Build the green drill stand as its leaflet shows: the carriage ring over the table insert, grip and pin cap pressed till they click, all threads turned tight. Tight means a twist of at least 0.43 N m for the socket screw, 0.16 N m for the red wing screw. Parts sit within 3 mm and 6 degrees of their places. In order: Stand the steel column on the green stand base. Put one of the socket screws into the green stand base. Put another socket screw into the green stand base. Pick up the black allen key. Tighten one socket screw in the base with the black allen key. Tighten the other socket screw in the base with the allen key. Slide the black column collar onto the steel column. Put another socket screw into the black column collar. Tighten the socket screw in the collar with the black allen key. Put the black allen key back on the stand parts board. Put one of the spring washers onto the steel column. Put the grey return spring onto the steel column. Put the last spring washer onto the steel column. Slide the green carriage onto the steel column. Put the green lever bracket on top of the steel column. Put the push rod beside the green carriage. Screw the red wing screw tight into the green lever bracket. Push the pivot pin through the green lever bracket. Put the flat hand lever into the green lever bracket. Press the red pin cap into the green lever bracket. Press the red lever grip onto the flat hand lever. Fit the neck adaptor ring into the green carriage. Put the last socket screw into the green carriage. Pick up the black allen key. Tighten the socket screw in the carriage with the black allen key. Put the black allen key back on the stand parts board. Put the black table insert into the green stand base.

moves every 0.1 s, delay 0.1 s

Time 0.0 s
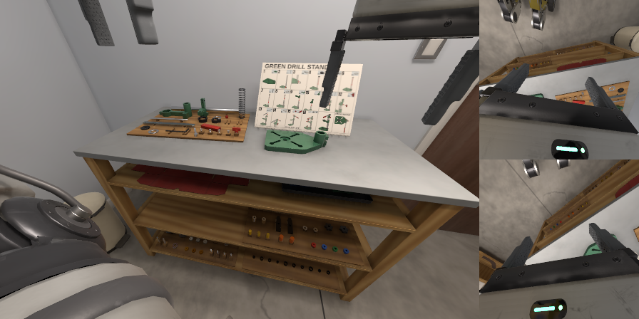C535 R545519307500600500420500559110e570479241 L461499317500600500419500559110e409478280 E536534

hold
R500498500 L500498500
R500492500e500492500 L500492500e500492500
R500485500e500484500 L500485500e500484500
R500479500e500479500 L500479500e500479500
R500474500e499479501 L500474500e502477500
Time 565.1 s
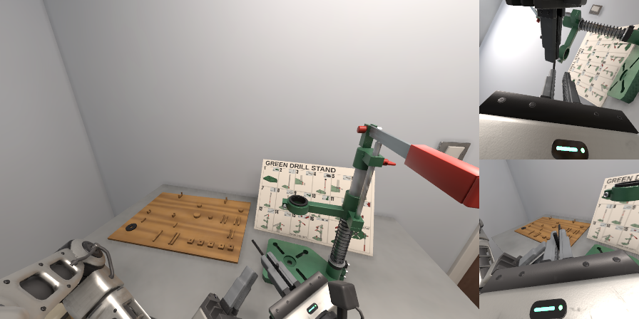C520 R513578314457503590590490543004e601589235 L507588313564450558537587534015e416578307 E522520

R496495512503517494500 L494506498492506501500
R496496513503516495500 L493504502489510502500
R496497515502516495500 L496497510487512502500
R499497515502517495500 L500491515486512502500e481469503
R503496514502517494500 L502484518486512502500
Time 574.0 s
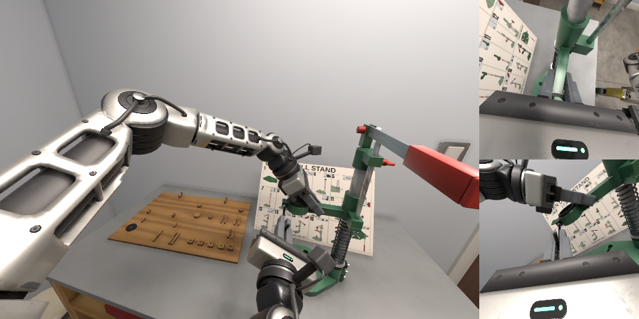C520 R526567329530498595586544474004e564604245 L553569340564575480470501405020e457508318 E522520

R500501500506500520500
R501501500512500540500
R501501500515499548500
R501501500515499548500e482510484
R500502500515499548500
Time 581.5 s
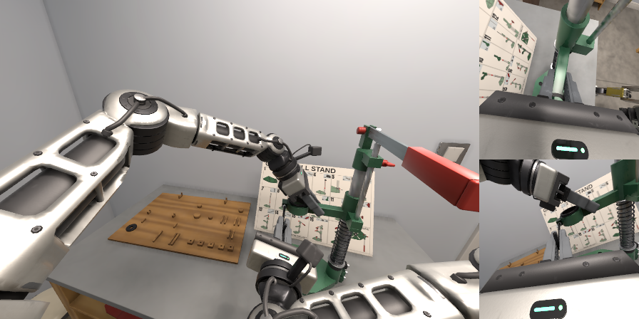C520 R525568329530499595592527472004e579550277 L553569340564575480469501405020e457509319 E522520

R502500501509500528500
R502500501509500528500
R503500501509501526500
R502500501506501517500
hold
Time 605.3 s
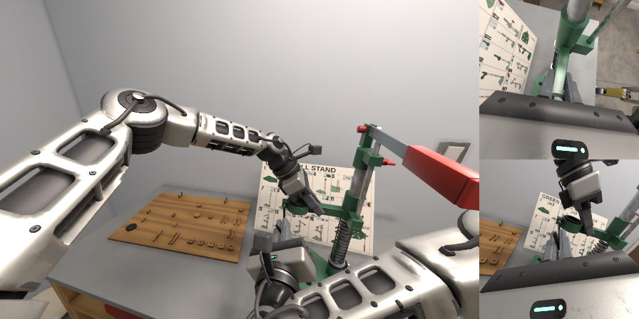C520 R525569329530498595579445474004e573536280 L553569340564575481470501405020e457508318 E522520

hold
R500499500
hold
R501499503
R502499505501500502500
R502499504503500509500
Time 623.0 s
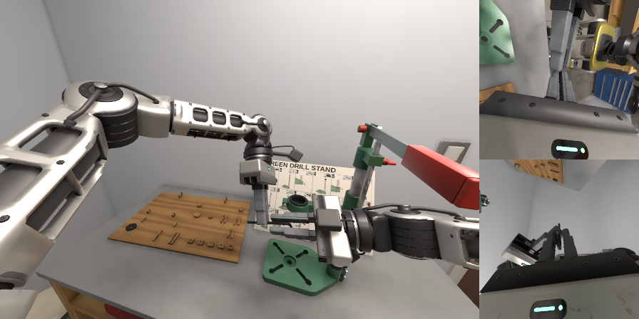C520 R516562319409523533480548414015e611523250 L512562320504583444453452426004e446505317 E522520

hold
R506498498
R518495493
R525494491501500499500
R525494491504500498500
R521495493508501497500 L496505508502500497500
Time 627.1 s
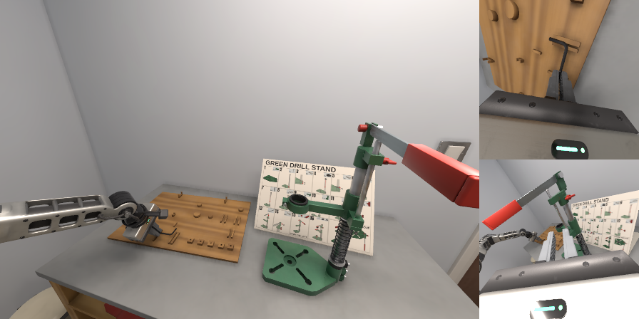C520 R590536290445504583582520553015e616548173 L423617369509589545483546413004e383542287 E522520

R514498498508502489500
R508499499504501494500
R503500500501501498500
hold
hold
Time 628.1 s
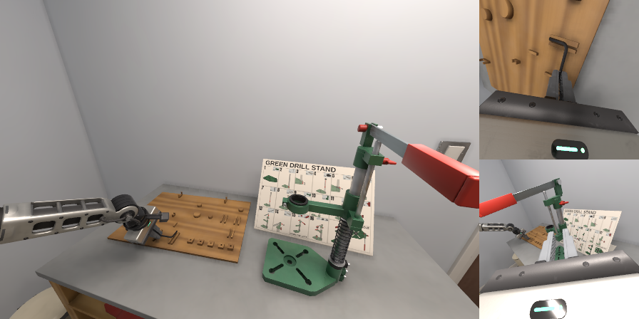C520 R596535289449504586586500551015e615550172 L423620369509589544482545412004e383542288 E522520

L500505499
hold
hold
hold
L500500500500500500510
L500500500500500500506
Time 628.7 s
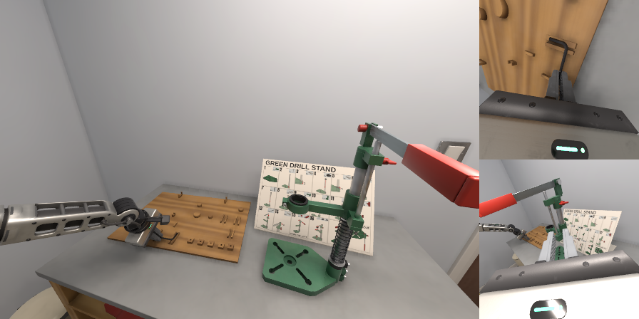C520 R596535289449503586586500551015e615550172 L423622369509589544482545412005e384542289 E522520

hold
hold
L499493498
L498482493500500499500
L490475496500497496500
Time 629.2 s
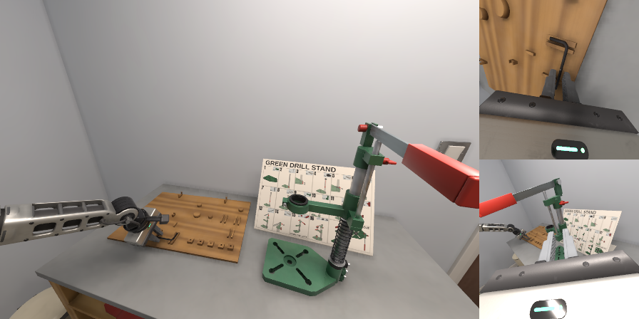C520 R596535289449504586586500551015e615550172 L423620368509589544482545412011e384542288 E522520

L478475506498493491500
L467478516497490487500
L460482520497489486500
L459488519497489486500
L462494515497489486500
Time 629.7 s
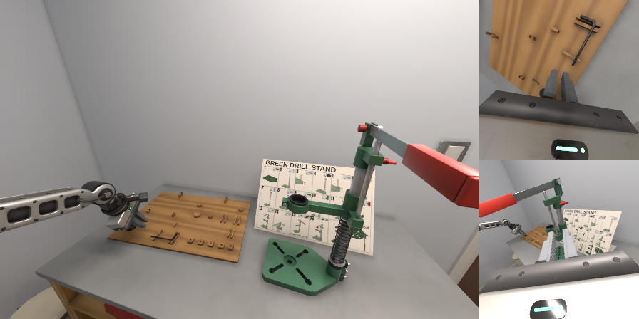C520 R596535289449503586586500551015e615550172 L407608374520588542505542410010e380542282 E522520

L466499511497488486500
L470503506496487486500
L474507503496487486500
L477508503497487487500
L478508502497487488500
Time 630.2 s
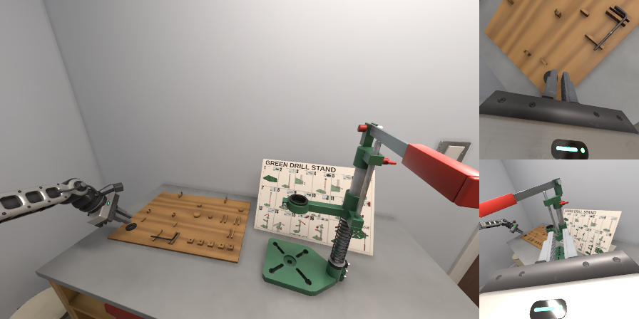C520 R596535289449503586586500551015e615550172 L391610378533584543535531412010e382542286 E522520

L480508501498487487500e505500510
Re500502501 L481508501498486487500e506500510
R500500500 L482508502499486488500
L486507501500485489500
L491507499500485489500
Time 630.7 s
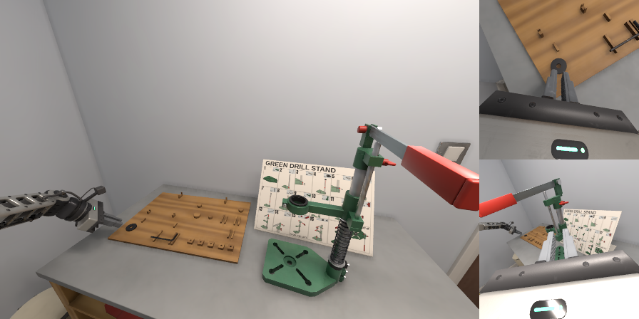C520 R596536289449503586586500551015e615551172 L380614379540577549562516423010e385543291 E522520

L497502499502485488500
L505496501503485489500
L509493503503486489500
L509493505504487490500
L506495504504490492500
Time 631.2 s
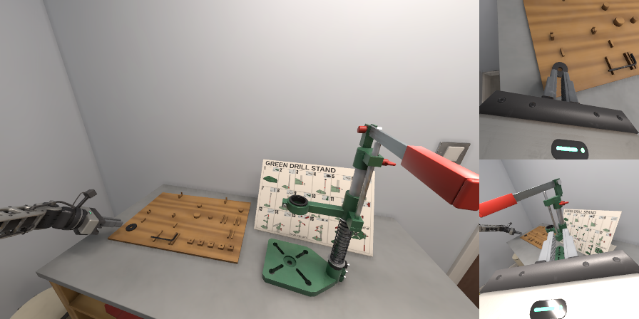C520 R596536289449503586586500551015e615551172 L381614379540566563582504444010e382543286 E522520

L503497503503494495500
L502499501
hold
hold
hold
L502504503500500500540
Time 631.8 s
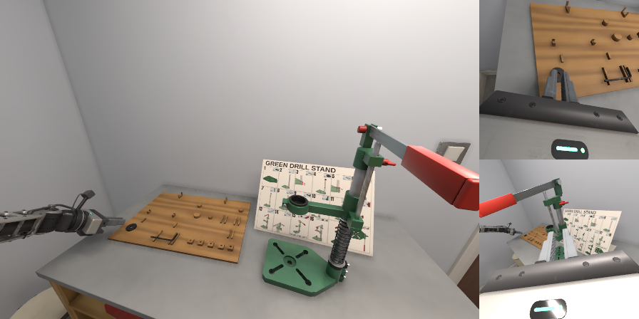C520 R596536289449503586586500551015e615551172 L383613380539562568587500450010e381543283 E522520

L504509506500500500540
L505512507500500500536
L505512506
L505512506
L505512506
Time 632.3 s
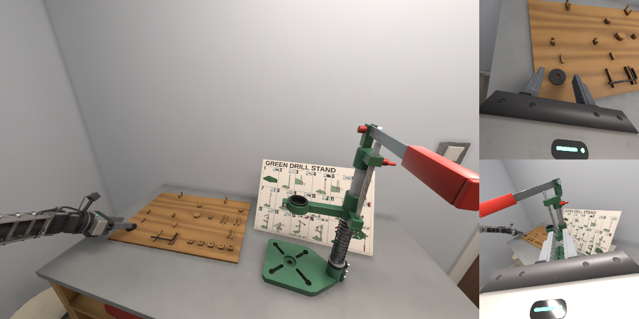C520 R596536289449504586586500551015e615551172 L385617383539561569587500450054e383544288 E522520

L504512507
L504510507
L502506504
hold
L500500500
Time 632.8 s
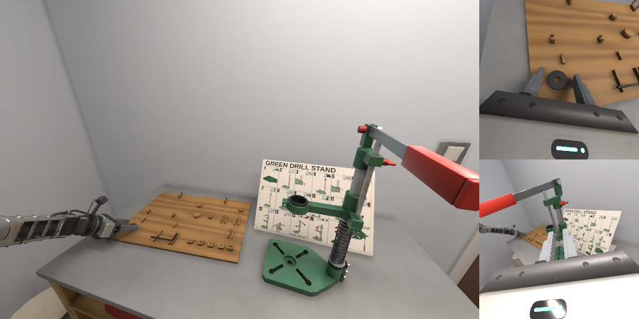C520 R596536289449504586586500551015e615551172 L387622386539561568587500450054e387547293 E522520

hold
L500500500500500500460
L500500500500500500460
L500500500500500500460
L500501500500500500490
L501499500500500500490
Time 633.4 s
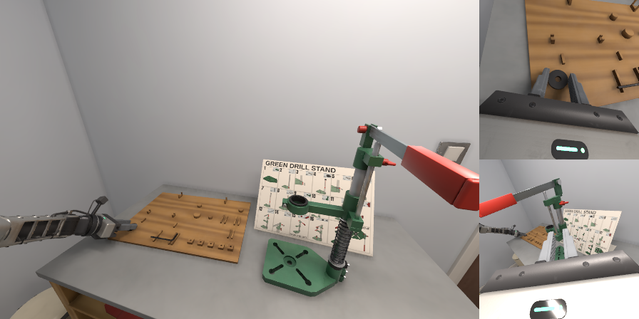C520 R596536289449503586586500551015e615551172 L387622386539561569587500450038e387547293 E522520

L503491499499501499490
L509484497499502498500
L524484494499505496500
L540488491499508494500
L550490489500510493500
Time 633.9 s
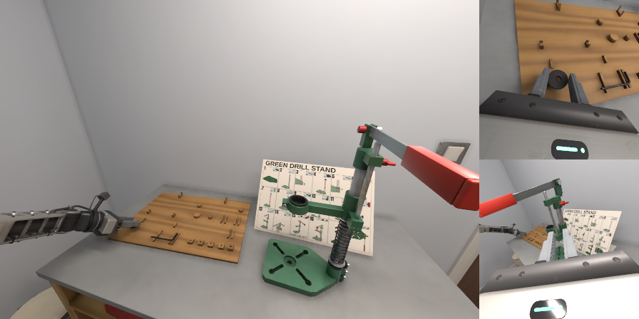C520 R596536289449503586586500551015e615551172 L394617384545561566584496446038e385545290 E522520

L555490487501510493500
L556489486501510494500
L555488487501510495500
L555489487501509496500
L555489487502509496500
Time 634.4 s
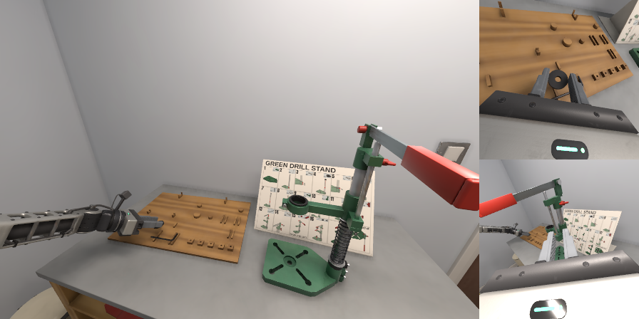C520 R596536289449503586586500551015e615551172 L423611377562554557572489432038e382543286 E522520

L555489487502509497500
L554490486502509497500
L555492486502509498500
L555494486502509499500
L555495487502510499500e509500517
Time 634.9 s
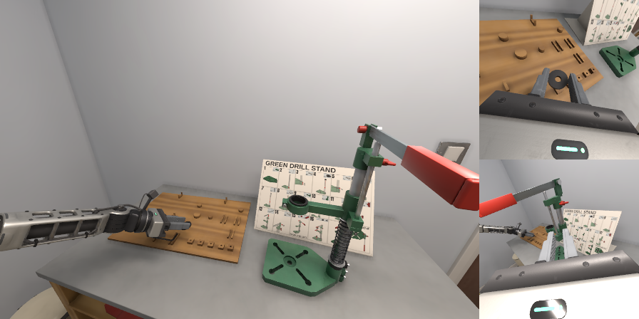C520 R596536289449503586586500551015e615551172 L453606370573549547559488420038e383543288 E522520

L554496486502510499500e512499520
L554497486503510500500e515500522
L554499486503510501500e518501524
L555501485503511501500e522500527
L555503485502512502500e526501528
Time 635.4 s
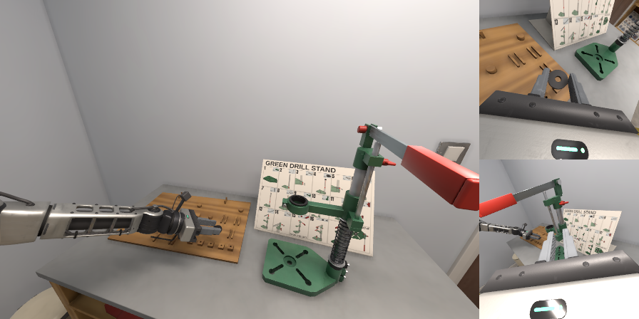C520 R596536289449503586586500551015e615551172 L486605361582547533541493409038e393543302 E522520

L553507485502513503500e529502528
L552511485503514503500e535504529
L553512485503515503500e539505528
L553512484502516504500e543501527
L550513484502517505500
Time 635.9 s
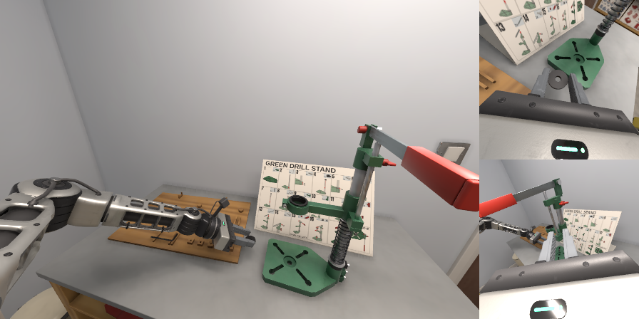C520 R596536289449504586586500551015e615551172 L512610354585550515518499402038e408545314 E522520

L547512485502518505500
L543511486501518506500
L539511487501518506500
L533510489500517505500
L525509490500516505500
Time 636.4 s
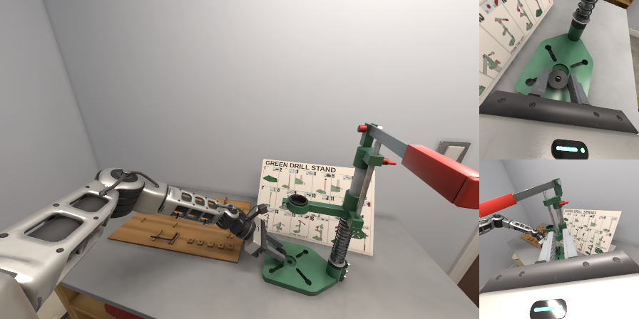C520 R596535289449504586586500551015e615551172 L536616346580559488485501401038e434545325 E522520

L515505494500510503500
L506503497500504501500
L501501500500501500500
L500500500
hold
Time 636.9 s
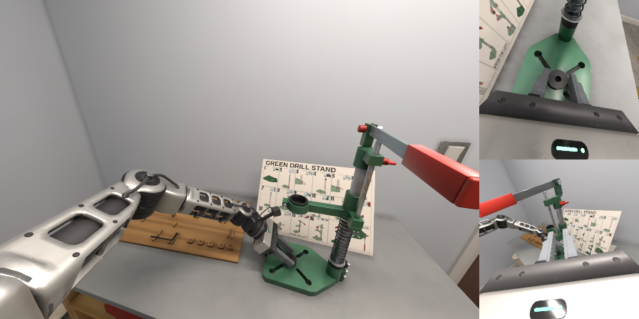C520 R596536289449504586586500551015e615551172 L541618344576562478472500404038e446547326 E522520

L500500500
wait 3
L500502501
L500505502499500499500
L501505501
L501504500
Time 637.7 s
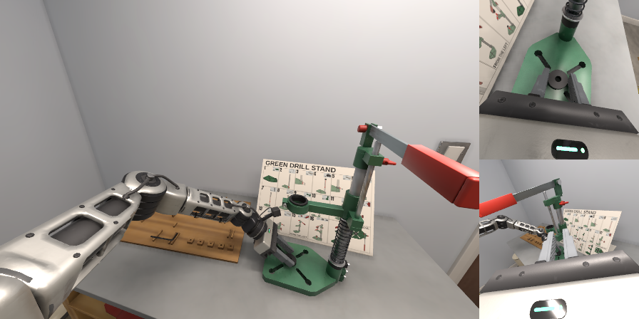C520 R596535289449503586586500551015e615551173 L541619344576561478472500404038e446548326 E522520

hold
hold
hold
L500500500500500500510
L500500500500500500508
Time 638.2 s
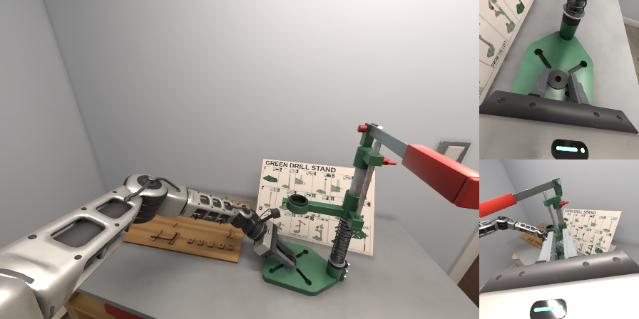C520 R596535289449503586586500551015e615551172 L542620344576561478472499404038e446549325 E522520

hold
hold
L495496502
L487490504
L480484506
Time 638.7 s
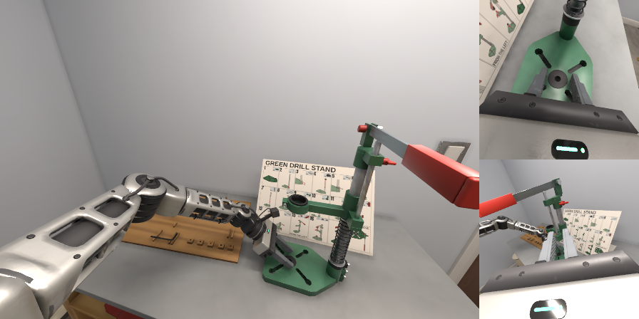C520 R596536289449503586586500551015e615551172 L540619345576561478472500404046e445549325 E522520

L477482506
L474479508e478484498
L470476509e476481497
L468475509e475482495
L470477508e476486494
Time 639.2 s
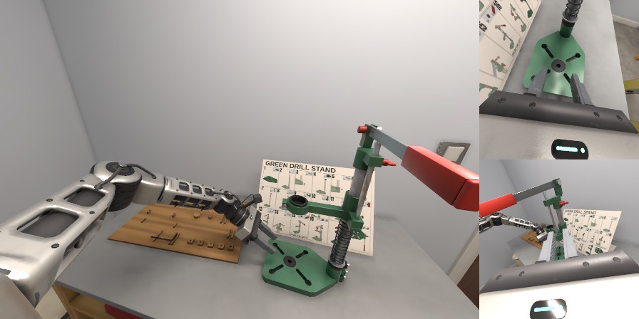C520 R596536289449503586586500551015e615551172 L526608349576561478472500404046e434541325 E522520

L479483506e483491495
L490492503e493497498
Le500498500
hold
hold
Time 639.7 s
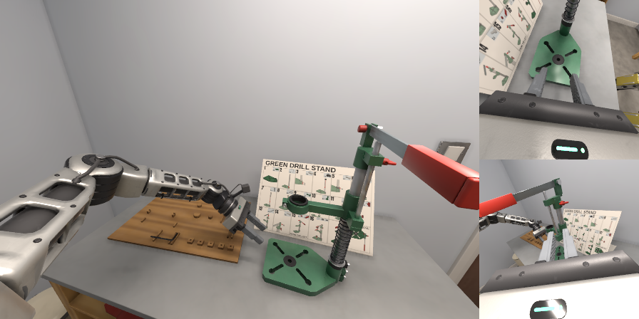C520 R596536289449503586586500551015e615551172 L518602351576561477472499404046e426536323 E522520

hold
R495493515499494502513
R491486530498489505500
R489483538497486506500
R489482539496485506500
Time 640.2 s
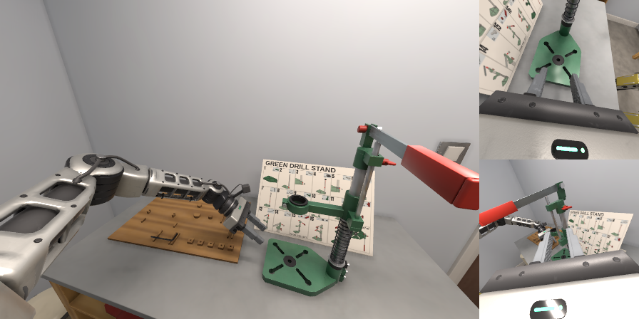C520 R593531299437503578578507563028e622539185 L519602351576561478472499404046e426536323 E522520

R490481540496485506500e509459557
R490480541496486506500e504470562
R490481540495485505500e498476562
R489482538495485505500e492479563
R488482537495486505500
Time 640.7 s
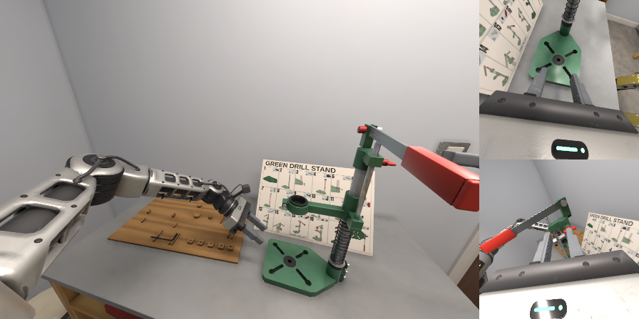C520 R589522319419502559558519579028e624524212 L519602351576561478472500404046e426536323 E522520

R487483536495486505500
R484487529495486504500 L500500500
R483492521495488503500
R488495512497493502500
R495497505499497501500
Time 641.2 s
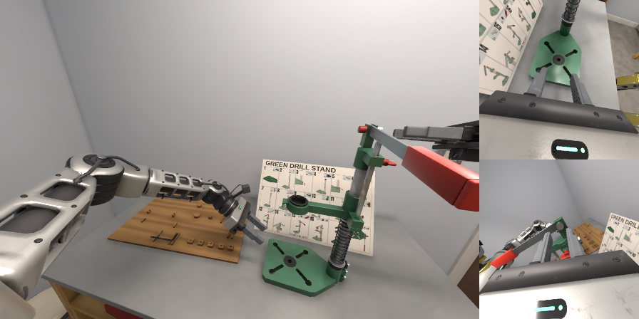C520 R581515334407500536535530589028e614520242 L519602351576561478472499404046e427536323 E522520

R499499502
hold
hold
hold
hold
R492501504499500500500
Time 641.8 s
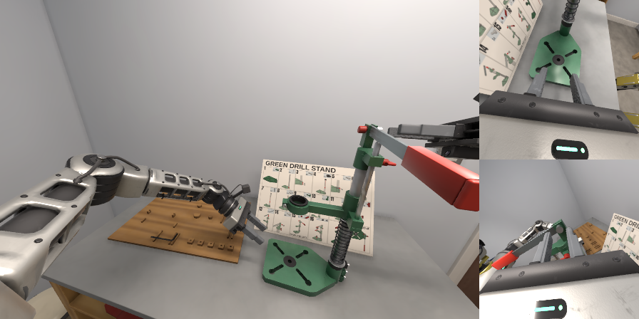C520 R580515335406499535533531589028e612520246 L519602351576561478472499404046e427536323 E522520

R484501507
R482501508
R487500505
R494500503
R498500501
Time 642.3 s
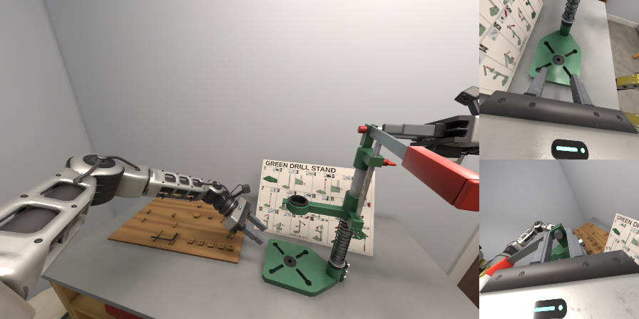C520 R573515338406500535533532589028e611519248 L519602351576561478472499404046e427536323 E522520

hold
hold
R501500500500500499472
hold
R500500500
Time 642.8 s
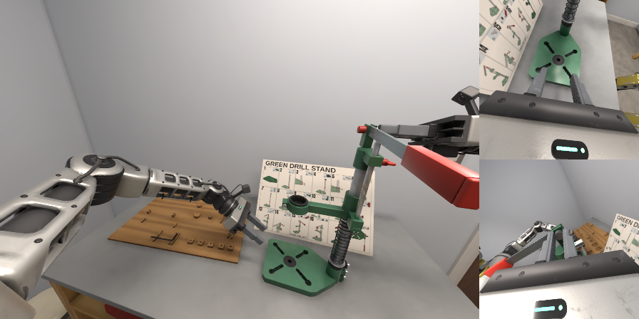C520 R573515338406500535533531589015e611519248 L519602351576561478472499404046e427536323 E522520

hold
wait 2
R500501500500498500500
R499502500500496500500
R499502501500495500500
R499502501500496500500
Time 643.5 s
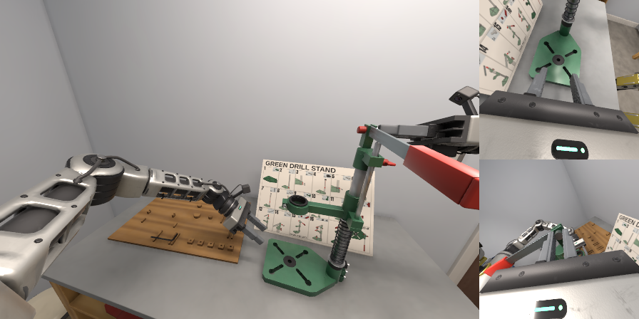C520 R573515338405500532530531590014e610520250 L519602351576561478472499404046e427536323 E522520

hold
R500500500499501500500
hold
R501500500500501500500
hold
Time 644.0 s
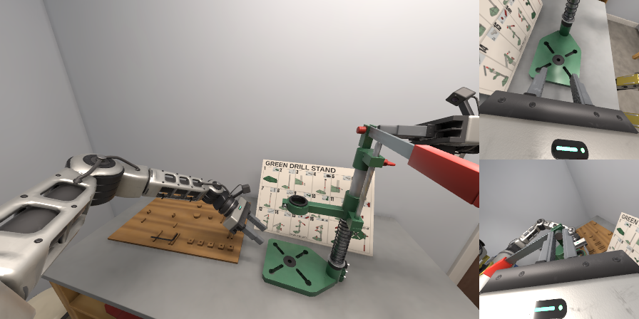C520 R573516338405500530529532590014e609520251 L519602351576561478472499404046e427536323 E522520

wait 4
R500500500500500500510
hold
hold
hold
R505500498e499496499
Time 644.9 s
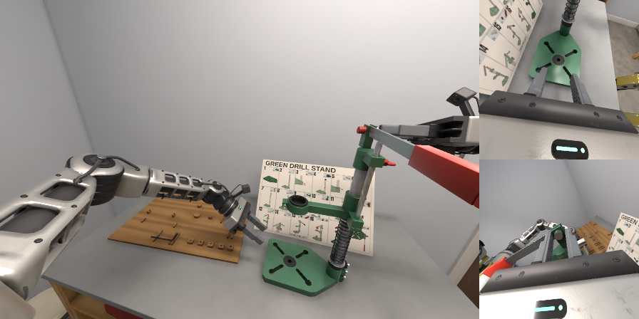C520 R573516338405500531529532590024e609520251 L519602351576561478472499404046e427536323 E522520

R514500495
R521500492
R523500488
R520500480
R516500470
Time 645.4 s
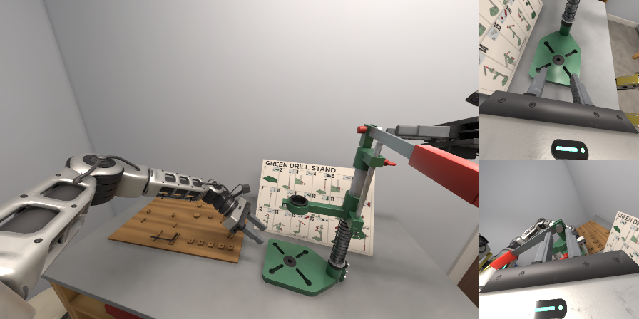C520 R580516335405500531529532590024e610520249 L519602351576561478472499404046e426536323 E522520

R513500465
R510499467
R507500477
R503500490
hold
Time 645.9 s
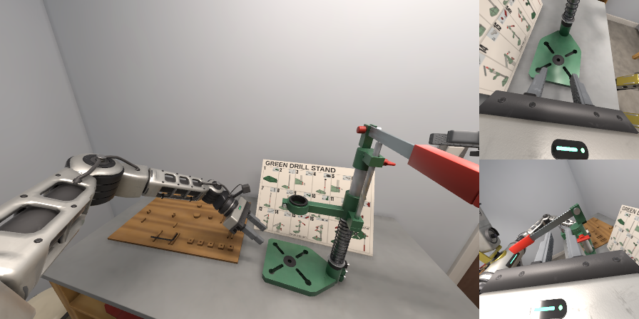C520 R587515319405499531529532590024e618520233 L519602351576561478472500404046e426536323 E522520

hold
hold
hold
hold
hold
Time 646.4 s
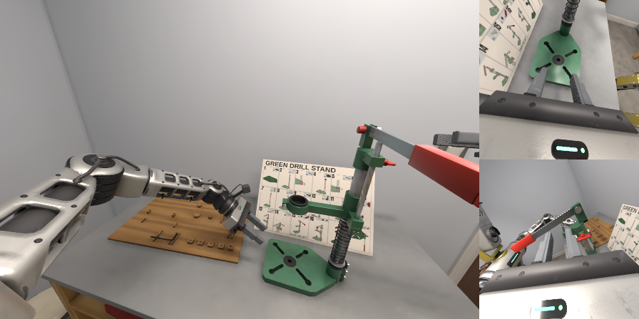C520 R587515319405500531529532590024e619520233 L519602351576561478472499404046e426536323 E522520

hold
hold
hold
hold
hold
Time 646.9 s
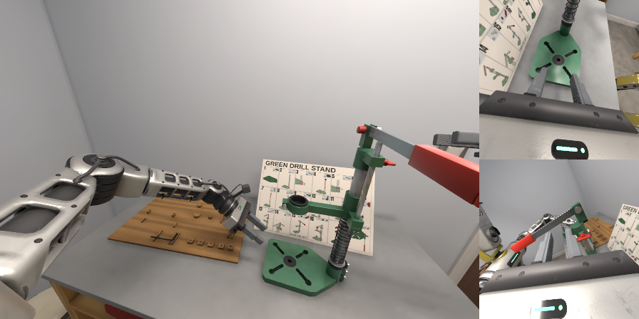C520 R587515319405500531529532590024e619520233 L519602351576561478472499404046e427536323 E522520

done
